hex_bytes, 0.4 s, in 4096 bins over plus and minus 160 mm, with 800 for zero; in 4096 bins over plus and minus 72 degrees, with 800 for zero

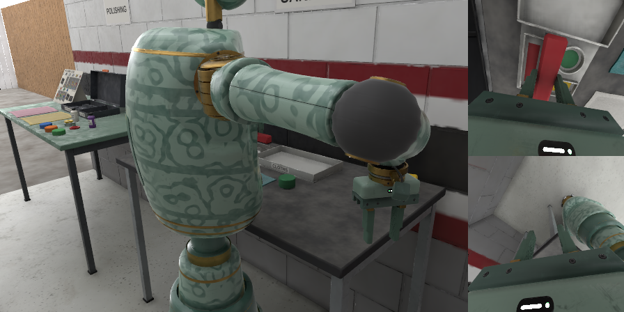R 276 400 645, 1 100 -1, -99 1 -12, 44. L 87 458 1609, 1 100 1, -73 1 -68, 35. Base. Camera 546, -1 33 95, 100 4 0

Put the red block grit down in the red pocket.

80080080080080080099D75480F80B800800800B9A800800800
